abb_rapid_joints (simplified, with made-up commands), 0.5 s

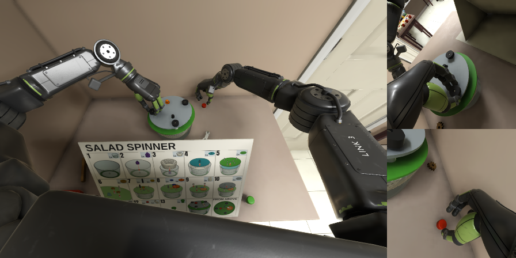R joints 81 7 -100 49 104 -41 -22, 621 38 45, 0 0 -100, 54 84 0, 35, tips 15 22 125, 24 72 126, 6 72 125, -10 40 66, -21 39 60. L joints 76 59 -75 96 116 -77 -67, 438 227 142, 1 0 -100, 16 99 1, 18, tips 16 -30 125, 24 -64 125, 7 -62 125, -10 -43 56, -22 -42 51. Torso joints 407. Base. Head 9 56. Camera 94 13 564, 55 8 -83, 15 -99 0
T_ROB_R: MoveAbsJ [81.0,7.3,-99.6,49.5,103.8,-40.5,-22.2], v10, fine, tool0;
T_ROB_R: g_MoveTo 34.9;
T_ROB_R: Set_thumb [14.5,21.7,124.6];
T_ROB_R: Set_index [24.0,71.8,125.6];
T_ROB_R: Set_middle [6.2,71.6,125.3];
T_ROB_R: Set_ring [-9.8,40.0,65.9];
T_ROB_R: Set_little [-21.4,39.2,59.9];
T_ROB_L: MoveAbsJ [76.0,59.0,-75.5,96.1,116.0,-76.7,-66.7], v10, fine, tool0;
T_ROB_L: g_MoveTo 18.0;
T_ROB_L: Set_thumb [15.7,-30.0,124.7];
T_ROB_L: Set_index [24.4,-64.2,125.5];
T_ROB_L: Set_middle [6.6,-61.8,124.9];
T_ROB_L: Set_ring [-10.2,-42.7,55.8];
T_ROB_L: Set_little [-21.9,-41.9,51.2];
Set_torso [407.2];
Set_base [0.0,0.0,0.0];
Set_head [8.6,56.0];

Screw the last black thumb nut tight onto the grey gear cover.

T_ROB_R: MoveAbsJ [81.0,7.1,-99.6,49.2,103.9,-40.6,-22.3], v10, fine, tool0;
T_ROB_R: g_MoveTo 35.4;
T_ROB_R: Set_thumb [14.7,21.8,124.6];
T_ROB_R: Set_index [24.0,72.3,125.5];
T_ROB_R: Set_middle [6.2,71.6,125.2];
T_ROB_R: Set_ring [-9.8,40.0,65.7];
T_ROB_R: Set_little [-20.8,38.9,59.6];
T_ROB_L: MoveAbsJ [75.5,59.0,-75.5,95.8,116.0,-76.5,-67.2], v10, fine, tool0;
T_ROB_L: g_MoveTo 2.9;
T_ROB_L: Set_thumb [17.7,-49.2,118.7];
T_ROB_L: Set_index [22.0,-53.3,122.6];
T_ROB_L: Set_middle [5.6,-55.8,122.8];
T_ROB_L: Set_ring [-10.6,-42.2,56.1];
T_ROB_L: Set_little [-21.6,-41.9,51.2];
Set_base [0.1,0.0,0.0];
